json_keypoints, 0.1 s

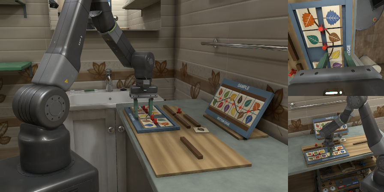R 506 86 891, -1 1 -100, -89 45 2, 50. Base. Camera -188 -773 1215, 62 76 -22, 77 -63 -1
{"arm": {"points": [508.0, 84.8, 1011.0, 537.4, 70.3, 890.5, 475.2, 101.7, 891.6]}, "base": [0.0, 0.0, 0.000]}

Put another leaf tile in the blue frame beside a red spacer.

{"arm": {"points": [507.0, 83.1, 1006.3, 535.7, 68.8, 885.7, 474.8, 99.6, 886.9]}, "base": [-0.1, -0.1, 0.000]}
